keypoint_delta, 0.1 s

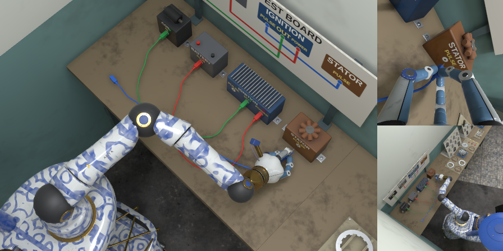R 232 1483 513, 61 54 58, 79 -42 -45, 6, tips 0 -14 146, 4 2 142, -13 8 146. Camera 1550, -4 92 38, 100 5 0

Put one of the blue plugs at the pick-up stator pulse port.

R507504502503495500493501506t500505498i500500500m505493497
